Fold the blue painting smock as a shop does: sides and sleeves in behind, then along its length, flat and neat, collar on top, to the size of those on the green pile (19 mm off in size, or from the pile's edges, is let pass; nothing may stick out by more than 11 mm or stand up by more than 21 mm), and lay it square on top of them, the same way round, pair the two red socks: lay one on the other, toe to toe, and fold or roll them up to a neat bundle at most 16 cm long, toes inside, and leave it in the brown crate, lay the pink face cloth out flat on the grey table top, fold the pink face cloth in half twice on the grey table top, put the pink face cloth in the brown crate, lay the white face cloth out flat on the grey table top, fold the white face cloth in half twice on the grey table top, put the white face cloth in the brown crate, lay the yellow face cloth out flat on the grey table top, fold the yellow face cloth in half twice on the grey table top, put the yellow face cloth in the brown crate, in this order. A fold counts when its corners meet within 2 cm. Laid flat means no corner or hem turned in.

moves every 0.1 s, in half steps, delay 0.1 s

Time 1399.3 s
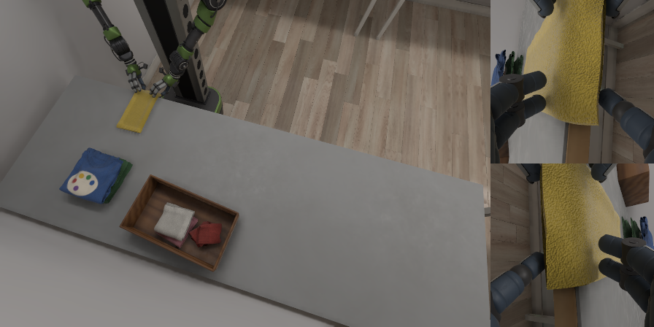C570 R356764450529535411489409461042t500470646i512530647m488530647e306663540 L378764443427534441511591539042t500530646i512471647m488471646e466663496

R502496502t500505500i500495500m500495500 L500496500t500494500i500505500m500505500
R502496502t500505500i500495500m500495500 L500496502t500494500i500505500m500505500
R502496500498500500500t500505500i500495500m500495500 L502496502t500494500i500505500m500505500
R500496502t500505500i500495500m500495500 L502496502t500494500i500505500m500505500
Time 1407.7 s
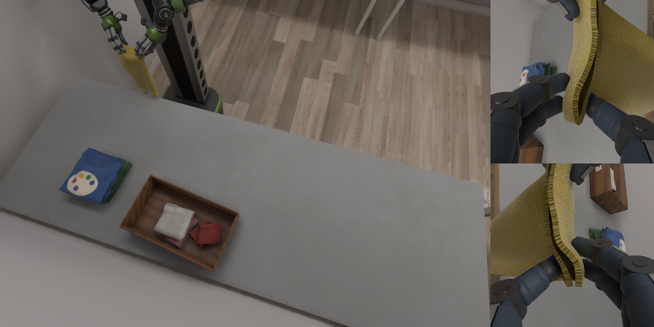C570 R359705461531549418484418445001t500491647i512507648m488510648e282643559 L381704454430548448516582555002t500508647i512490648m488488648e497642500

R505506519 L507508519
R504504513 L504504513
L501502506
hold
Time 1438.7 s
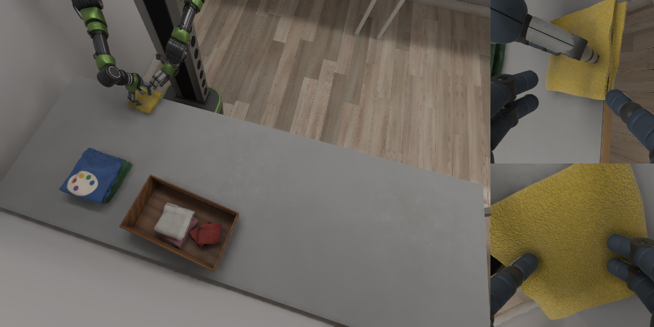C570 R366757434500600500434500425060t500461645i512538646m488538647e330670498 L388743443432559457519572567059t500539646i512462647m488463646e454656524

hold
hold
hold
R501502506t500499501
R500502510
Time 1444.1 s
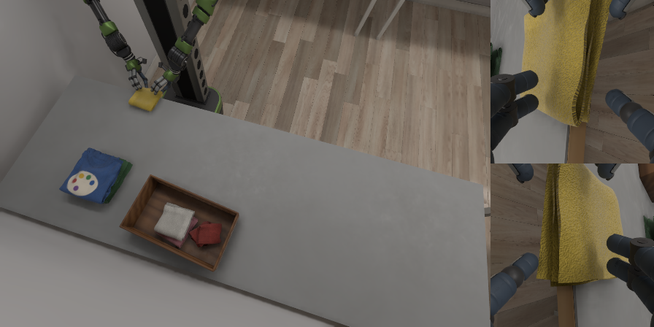C570 R360760452531550419483419444060t500461645i512538646m488538646e306662544 L382760446430550449517581556059t500539646i512462647m488463646e465660508

R500504500498500500500t500496500i500504500m500504500 L500504500498500502500t500504500i500496500m500496500
R500506502496500501500t500493500i500507500m500507500 L500506502496500501500t500507500i500493500m500492500
R500508502493500503500 L500508502493500503500t500507500m500493500
R502508502491500503500 L500508502491500503500
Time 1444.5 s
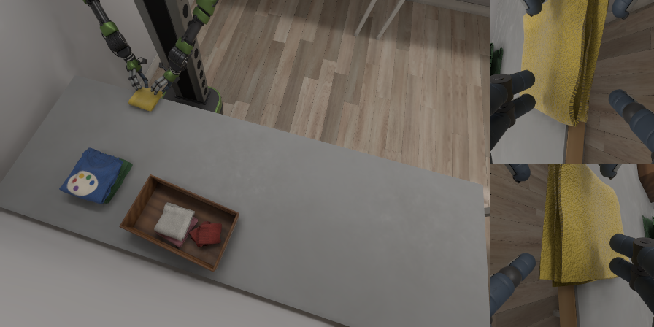C570 R359761453531549418484418445068t500457645i512542646m488542647e305662543 L382761446430548448516582555068t500543646i512458647m488458646e465660507

R502510502491500503500 L502510502491500503500
R502510502491500503500 L502510502491500503500
R500510502491500503500 L502508502491500503500i500499500
R500508502491500503500 L500508500491500503500
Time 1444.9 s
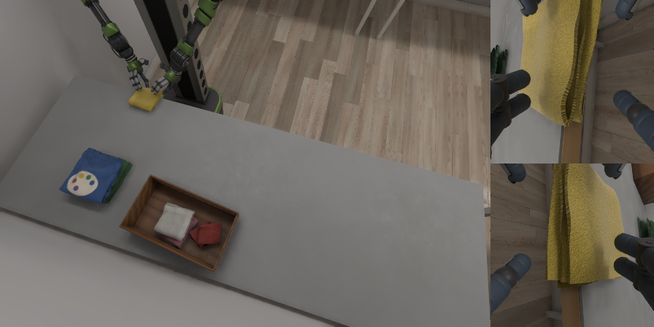C570 R360762453530545416485415450073t500454645i512545646m488545646e303662540 L383762447429544446515585550073t500546646i512456647m488455646e467660504

R498506498493500503500 L498506498
R499502494494500501500 L497504493494500501500
R497500491494500501500 L498500489494500501500
R498500489493500503500 L498500489493500503500
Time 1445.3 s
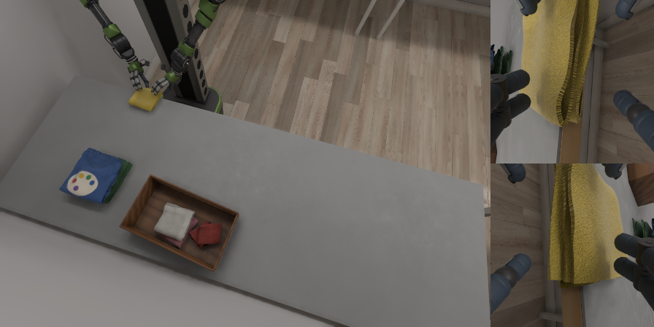C570 R359763452530541414486412454073t500454645i512545646m488545646e302663538 L382763446428541444514588546074t500546646i512455647m488455646e468661501

R496500489493500503500 L498500489493500503500
R496500487493500503500 L498502489494500501500
R496500489494500501500 L496500487494500501500
R496500489494500501500 L496500487494500501500
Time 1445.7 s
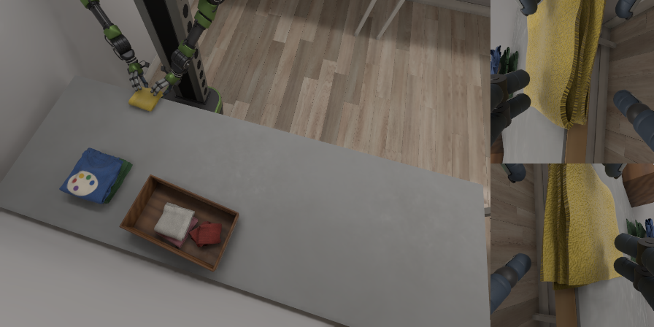C570 R359763450529538412487411457073t500454645i512545646m488545646e303663538 L382763444428538442513589543074t500546646i512455647m488455646e466662502

R496502489494500501500 L496500487493500503500
R496500489493500503500 L498500489493500503500
hold
R499500496 L499500496
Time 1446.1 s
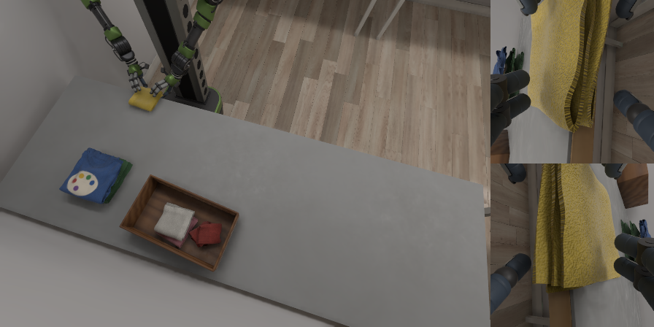C570 R358763448529535411488409461073t500454645i512545646m488545646e305664537 L381763442427535441512591539074t500546646i512455647m488455646e464662502

hold
L500500500
hold
Rt500505500i500495500m500496500 Lt500496500i500504500m500505500
Rm500495500 Lt500495500i500505500
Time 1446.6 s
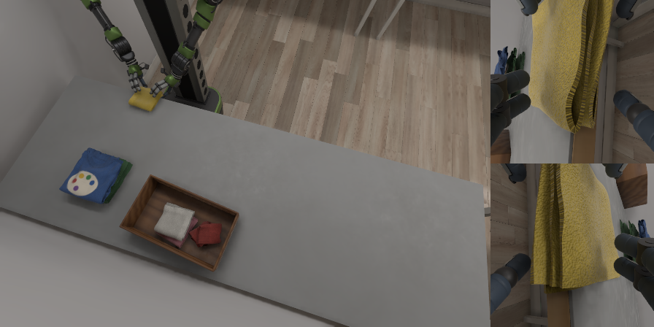C570 R358763448529535411489409461073t500454645i512545646m488545646e305664537 L381763441427534441511591539074t500546646i512455647m488455646e464662502

R500498502t500505500i500495500m500495500 L500498502i500505500m500505500
Rt500505500i500495500m500495500 Lt500495500i500505500m500505500
Rt500505500i500495500m500495500 Lt500495500i500505500m500505500
Rt500505500i500495500m500495500 Lt500495500i500505500m500505500
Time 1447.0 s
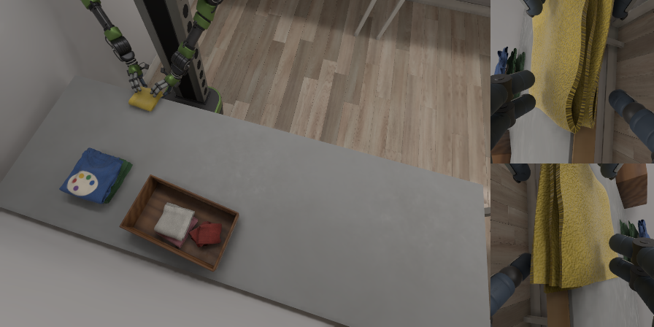C570 R358763448529535411489409461063t500460645i512540646m488540646e305664537 L381763442427534441512591539064t500541646i512460647m488460646e464662502

Rt500505500i500495500m500495500 Lt500495500i500505500m500505500
Rt500505500i500495500m500495500 Lt500495500i500505500m500505500
Rt500505500i500495500m500495500 Lt500495500i500505500m500505500
Rt500505500i500495500m500495500 Lt500495500i500505500m500505500
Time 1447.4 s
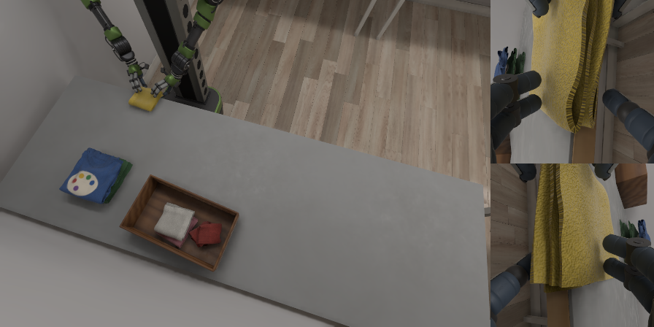C570 R358763448529535411489409461050t500466645i512533646m488534647e305664537 L381763442427534441511591539051t500534646i512466647m488467646e464662501

Rt500505500i500495500m500495500 Lt500495500i500505500m500505500
Rt500505500i500495500m500495500 Lt500494500i500505500m500505500
Rt500505500i500495500m500495500 Lt500494500i500505500m500505500
Rt500505500i500495500m500495500 Lt500494500i500505500m500505500
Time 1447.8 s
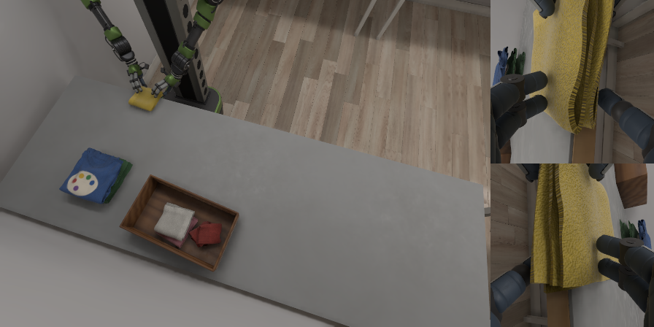C570 R358763448529535411489409461040t500471645i512528646m488529647e305664537 L381763442427534441511591539041t500529646i512471647m488471646e464662501

Rt500505500i500495500m500495500 Lt500494500i500505500m500505500
Rt500505500i500495500m500495500 Lt500494500i500505500m500505500
Rt500505500i500495500m500495500 Lt500494500i500505500m500505500
Rt500505500i500495500m500494500 Lt500494500i500505500m500505500
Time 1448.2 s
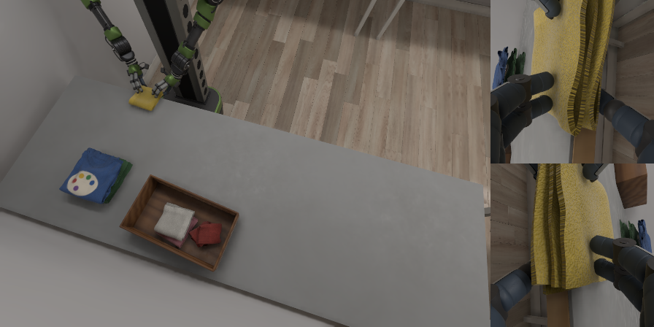C570 R358763448529535411489409461030t500477645i512523646m488525647e305664537 L381763442427534441511591539029t500522646i512476647m488476647e464662501

Rt500505500i500495500m500494499 Lt500494500i500505500m500505500
Rt500505500i500495500m500493499 Lt500494500i500506500m500506500
Rt500505500i500495500m500493499 Lt500494500i500506500m500506500
Rt500506500i500494500 L500500498t500494499i500506499m500507499
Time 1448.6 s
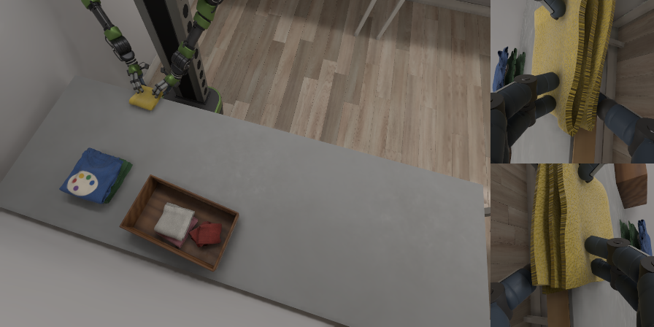C570 R358763448529535411489409461023t500481646i512519647m488523647e305664537 L381763442427534441511591539019t500516646i512481647m488479647e464662501

Rt500506499i500494499m500493499 Lt500493499i500507499m500508499
Rt500507499i500493499m500498499 Lt500493499i500507499m500508499
Rt500508499i500493499 Lt500493499i500507499m500503499
Ri500493499 Lt500492499i500508499
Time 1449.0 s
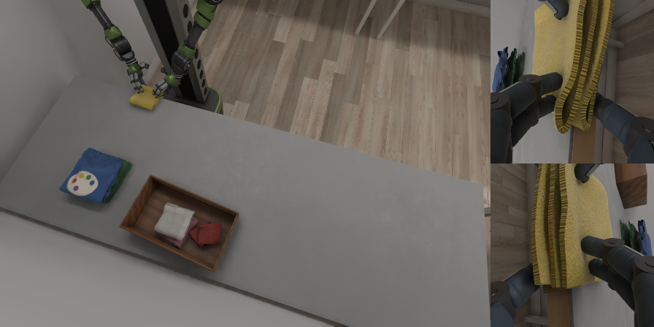C570 R358763449529535411489409461018t500483646i512515647m488521648e305664537 L381763442427535441512591539014t500513647i512484648m488480648e464662502

Rt500508499i500493499 Lt500492499i500509499
R501500494t500509498i500496498m500498499 Lt500491498i500504498
Rt500509498i500497498 Lt500490498
Rt500510498 Lt500494497i500507497m500505498
Rm500498499 Lt500490495i500512496m500508497
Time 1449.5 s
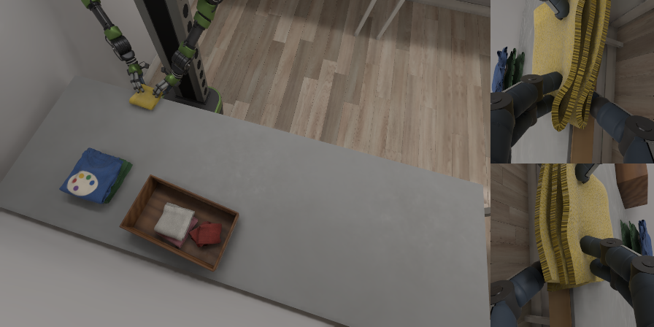C570 R358763449529535411489409460016t500487647i512516648m488523647e304664537 L382763443427535441512591539012t500510647i512483648m488479648e464662502

Rt500510498 Lt500487493i500515495m500512496
Rt500510498i500497499m500498500 Lt500485493i500516495m500513496
Rt500511498m500499500
Rt500512498
Rt500511496i500493498m500495499
Rt500515493i500489497m500491498
Rt500519490i500486495m500487496
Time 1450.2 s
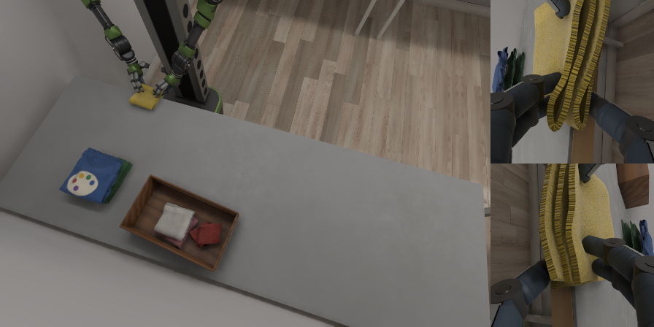C570 R358763450529535411489409460015t500488649i512517648m488524647e304664537 L381763442427535441512591539009t500509646i512485648m488481647e464662502

Rt500518491
R500498490
L497500495
R500498490 L497498495
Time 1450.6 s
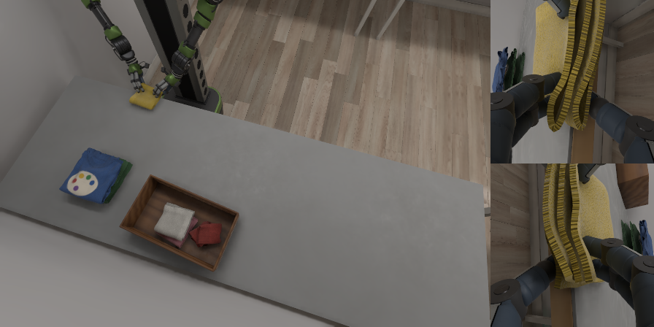C570 R358763449529535411489409460010t500491647i512515648m488521647e304664537 L381763442427535441512591539009t500509646i512485648m488481647e464662502

R499496492
L499498496
R501496492t500516493
L498498498
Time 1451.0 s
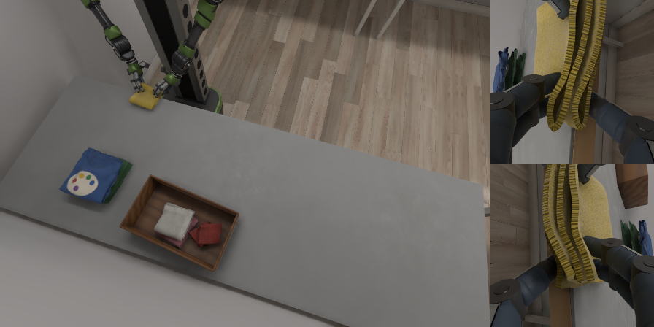C570 R358763449529535411489409460010t500491647i512515648m488521646e304664537 L381762443427535441512591539009t500509646i512486648m488482647e465662502

R501496494
L498498498
R501496494
R501496494 L500498498
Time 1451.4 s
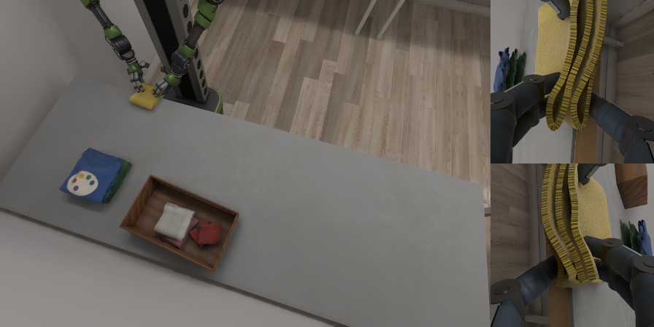C570 R358762449529535411489409460009t500491647i512515648m488520646e303664537 L381762443427534441511591539008t500509646i512486648m488482647e466662501

L500498500
R501496496 L500498500
hold
R501496496 L500498500t500490496i500512496m500508498
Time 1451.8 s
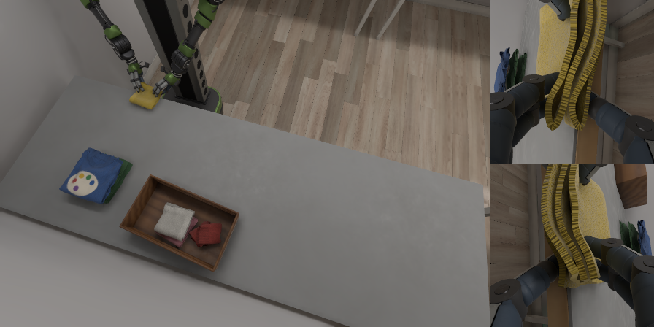C570 R359762450529535411489409461009t500492647i512515648m488520646e303663537 L381762443427534441511591539008t500509646i512485648m488482647e466662501

Lt500492497i500509497m500505498
R500496498m500492498 L502498502
hold
R500496498 L502498502
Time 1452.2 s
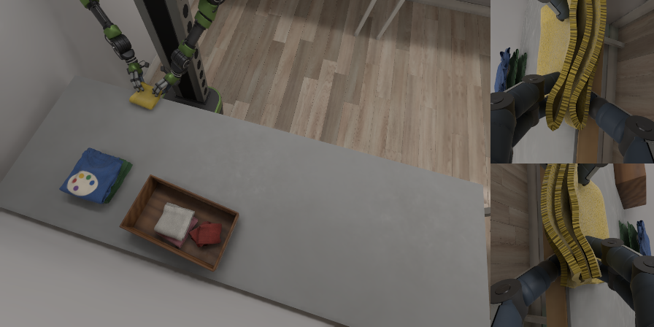C570 R359761450529535411489409461008t500492647i512515648m488520646e302663537 L381761443427534441511591539009t500509646i512485649m488481647e467661501

hold
R502496500 L500498502
L500498500
L502498500
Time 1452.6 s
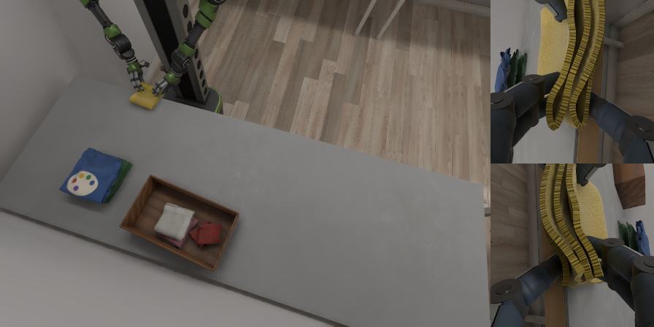C570 R359761450529535411488409461008t500493646i512516648m488520647e302663537 L381761443427534441511591539009t500509646i512485649m488481647e468661501

R500498500 L502498502
R500498502 L502496502
R500496502
L500498502
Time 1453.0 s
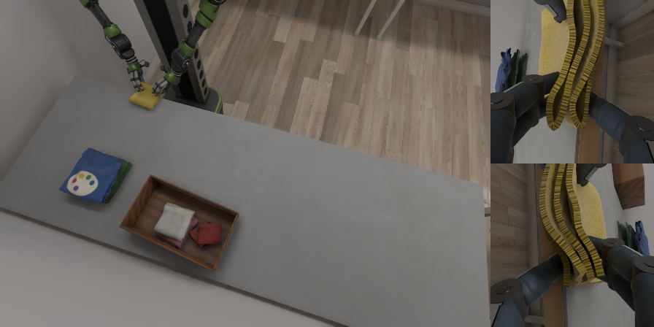C570 R359761450529535411488409461008t500493646i512516648m488520647e301663537 L381761443427534441511591539009t500509646i512485649m488481647e468661501

R500498502 L500498502
hold
hold
hold
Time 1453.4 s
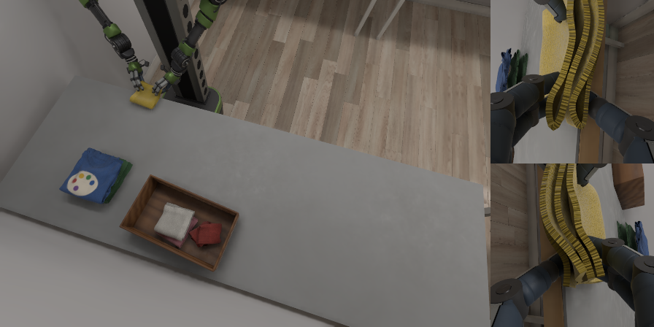C570 R359760450529535411489409461008t500493646i512516648m488520647e301663537 L381760444427534441511591539009t500509646i512485649m488481647e469661500

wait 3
L502498498
hold
hold
L500500500
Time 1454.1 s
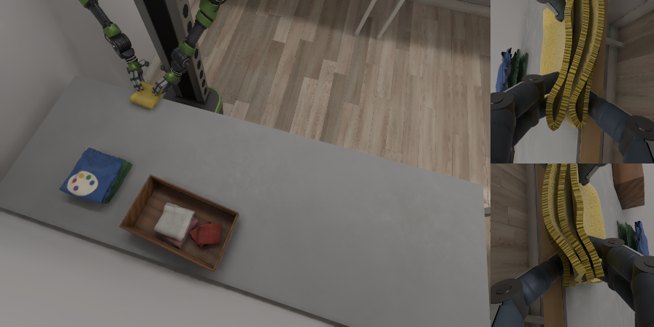C570 R359760450529535411489409461008t500493646i512516648m488520647e301663537 L382760444427535441511591539009t500509646i512485649m488481647e469661501

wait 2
R500496500502500500500 L500496498500500498500
R500492498504500499500 L500492498502500498500
R498488498504500499500 L500490498504500499500
R498488498504500499500 L500488498506500499500
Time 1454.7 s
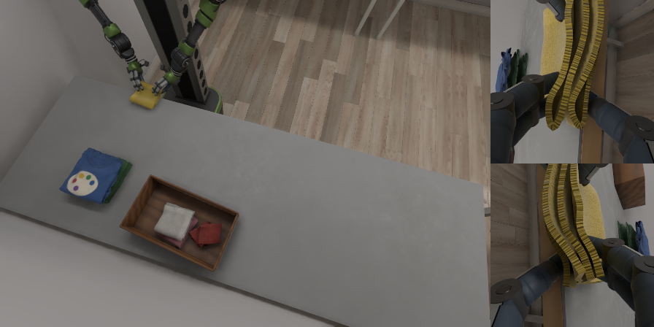C570 R359760450529536411488409460008t500493646i512516648m488520647e301663538 L382760443427535441512591540009t500509646i512485649m488481647e469661502

R498488500504500499500 L498488498506500499500
R500488498504500499500 L498488498504500499500
R500488498506500499500 L500490498505500497500
R498488498506500499500 L500488498505500497500
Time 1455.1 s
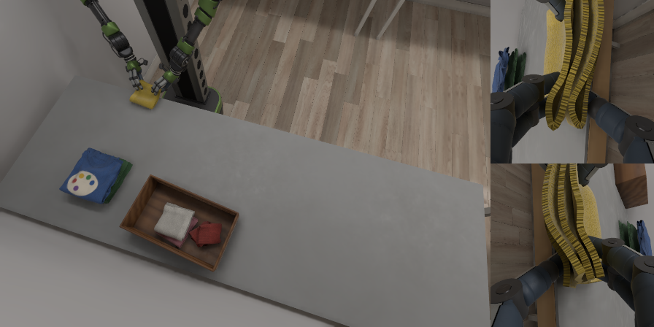C570 R359758450529538412487410457008t500493646i512516648m488520647e302662541 L381758443428538442512589543008t500509646i512485649m488481647e468660505

R499484496504500499500 L501484496506500499500
R497482493504500499500 L499480496506500499500
R497478493504500499500 L499478494
R497476493507500497500 L497476493504500499500
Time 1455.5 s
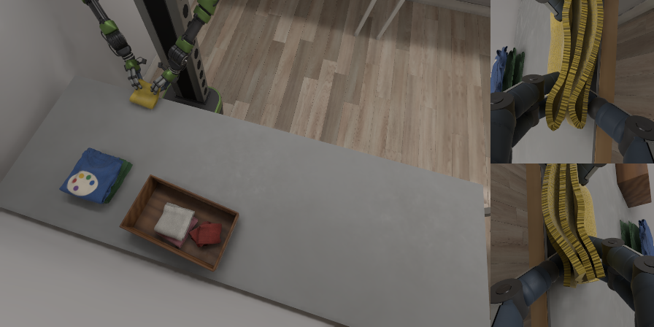C570 R359755449529541413487412454008t500493646i512516648m488520647e303661543 L381755442428541444513588546008t500509646i512485649m488482647e467659508

R499476494 L497476493504500499500
R499476494504500499500 L497476493504500499500
R499476494504500499500 L499476492504500499500
R497476491504500499500t500511495i500489496m500495498 L499476492505500497500
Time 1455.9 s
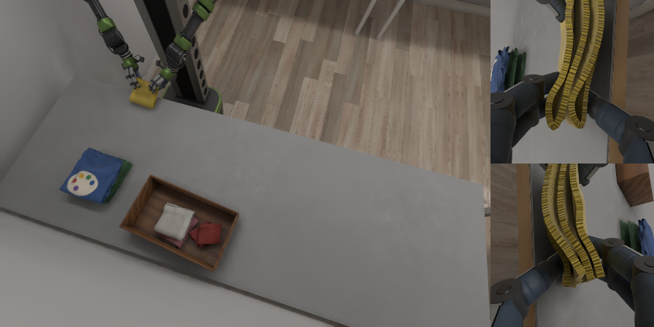C570 R358751448530543415485414451008t500493646i512516648m488520647e305660547 L381751441428543445514586549008t500509646i512485649m488482647e466658511

R496472489504500499500t500508497i500491498m500497499 L498474489504500499500
R494468485 L494468485
R495464483i500491497 L495466483
R495464483 L495464481
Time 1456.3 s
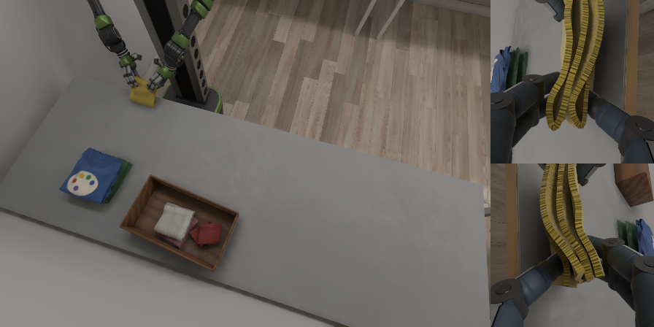C570 R358746446530545416485415449009t500492647i512516648m488521647e308660549 L380746439429545446515585551008t500509646i512485649m488482647e465658514

R493464483 L495464481
R493464481 L493462481
R493464481 L495464483
R495464481 L495464483
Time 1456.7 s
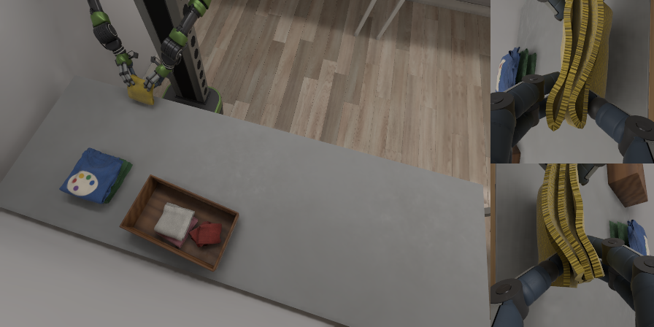C570 R357739442530545416485415449009t500492647i512516648m488521647e311659552 L379739436429545446515585551008t500509646i512485649m488482647e463657516

R495464483 L495464483
R493464481 L495464481
R492464476498500502500 L494464475498500500500
R491466470496500501500 L491466470
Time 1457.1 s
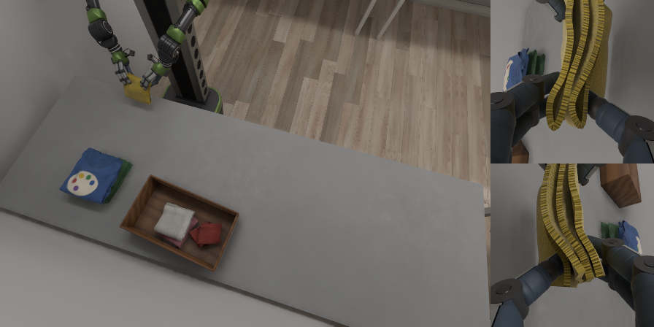C570 R356733439530545416485415449009t500492647i512516648m488521647e313659553 L379733433429545446515585551008t500509646i512485649m488482647e461657517

R490468466 L490468466496500501500
R490468464496500501500 L488468463496500501500
R490468464 L490468464496500501500
R490468466496500501500 L490466464496500501500
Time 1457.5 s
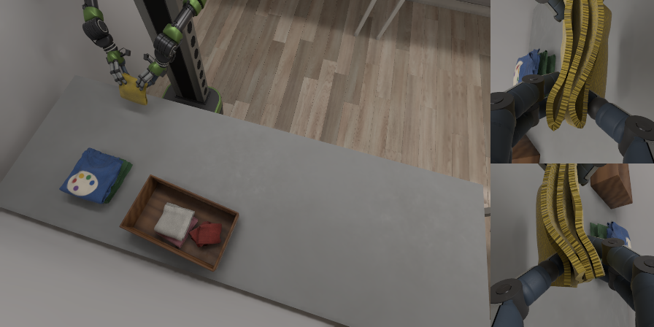C570 R354727434530544415485414451009t500492647i512516648m488521647e317660552 L377727427429544445515586549008t500509646i512485649m488482647e458659517

R488466463 L490468466496500501500
R488468465496500501500 L488468465
R490466466496500501500 L490468466496500501500
R490466466496500501500 L490468464
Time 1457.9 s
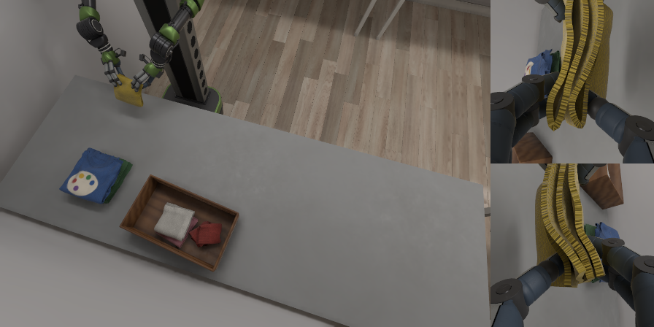C570 R352721427530542414486413452009t500492647i512516648m488521647e321662549 L375721421428542444514587547008t500509646i512485649m488482647e455660515

R490468466496500501500 L490466464496500501500
R488470465 L490468466
R488472463496500501500 L488472463496500501500
R488476461496500501500 L488478463496500501500
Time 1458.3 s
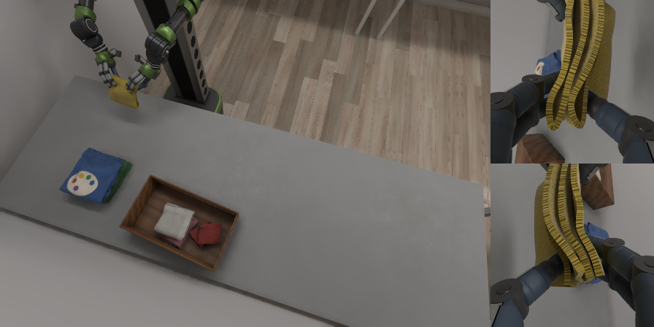C570 R350716421530540413487412454009t500492647i512516648m488521647e323663546 L373716414428540444514588545008t500509646i512485649m488482647e452662512

R488482461493500503500 L488482461494500501500
R489482459 L488482461494500501500
R488484461494500501500 L488482461494500501500
R488482461494500501500 L488482461493500503500
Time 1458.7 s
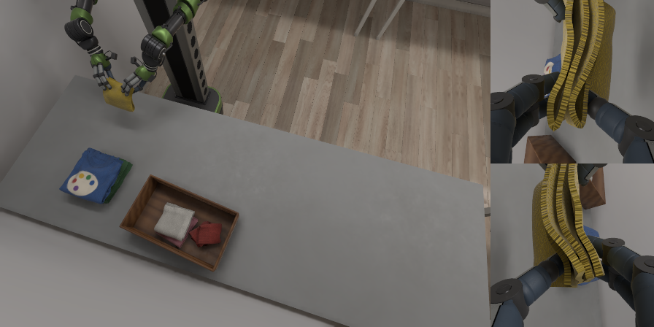C570 R348712414529538412488410457009t500492647i512516648m488521647e325665541 L371712407428538442513589543008t500509646i512485649m488482647e448665508

R488482463 L488484461
R488482463495502503500 L490484464494500501500i500510496
R492488476 L492488474
R496494487498500502500
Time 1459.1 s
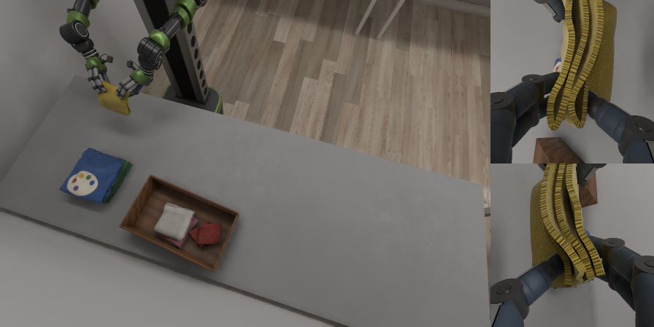C570 R346709407529535411488409460009t500492647i512516648m488521647e326667535 L369709400427535441512591540008t500509646i512485649m488482647e445667503

hold
L502498502
hold
hold
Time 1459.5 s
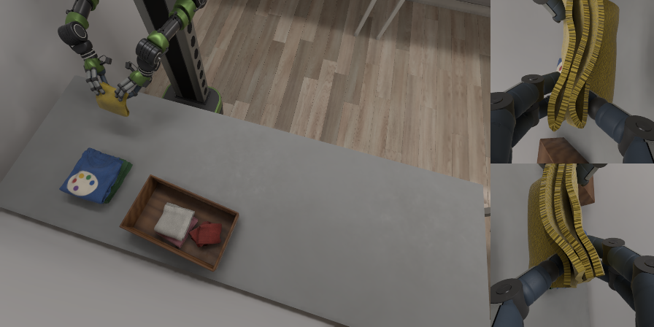C570 R346708405529535411489409461009t500492647i512516648m488521647e326668534 L368708399427535441512591539008t500509646i512485649m488482647e445667502

hold
hold
hold
hold
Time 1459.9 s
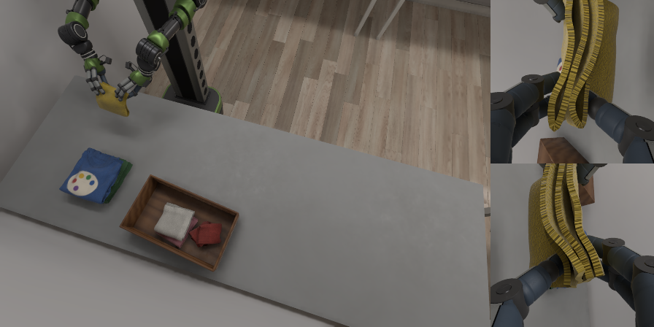C570 R346708405529535411489409461009t500492647i512516648m488521647e326668534 L368708399427535441512591539008t500509646i512485649m488482647e445667502

hold
B500501500
B503506500
B507513500
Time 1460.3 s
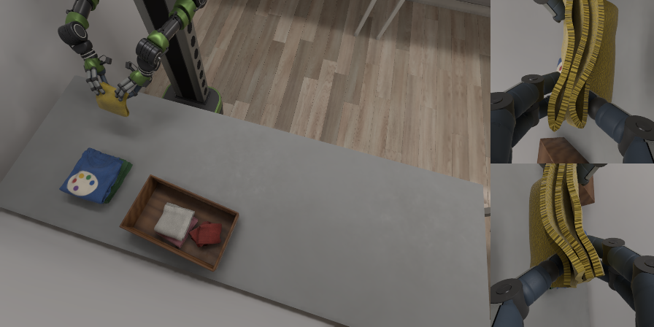C570 R346708405529535411489409461009t500492647i512516648m488521647e326668534 L368708399427535441512591539008t500509646i512485649m488482647e445667502

B511521500
B514529500
B517537500
B521543501
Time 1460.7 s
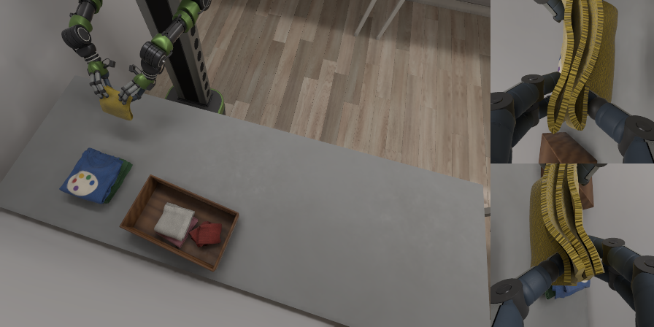C570 R352708399529535411488409461009t500492647i512516648m488521647e333668527 L375708393427535441512591539008t500509646i512485649m488482647e452667496

B524548501
B526552500
B527556500
B529559500
